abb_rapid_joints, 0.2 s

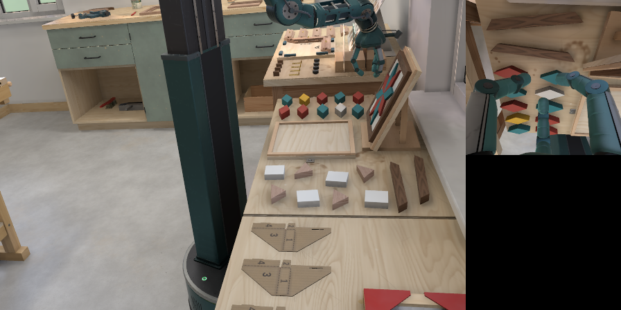R joints -52 15 74 26 -55 139, 327 383 147, 1 4 -100, -10 -99 -4, 43, tips 0 -30 152, 26 15 152, -26 15 152. Torso joints 837. Base. Camera 839 -1175 635, -54 73 -43, 83 55 -11
MoveAbsJ [-52.1,15.3,74.3,25.7,-54.8,139.1], vmax, fine, tool0;
g_MoveTo 43.4;
Set_thumb [0.0,-30.3,152.2];
Set_index [26.0,15.0,152.3];
Set_middle [-25.7,14.8,152.1];
Set_torso [836.7];
Set_base [0.0,0.0,0.0];

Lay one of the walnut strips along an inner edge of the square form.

MoveAbsJ [-53.4,23.6,60.2,22.5,-48.0,144.5], vmax, fine, tool0;
g_MoveTo 44.0;
Set_thumb [0.0,-30.5,152.3];
Set_index [26.4,15.2,152.4];
Set_middle [-26.0,15.0,152.2];
Set_base [0.2,0.0,0.0];
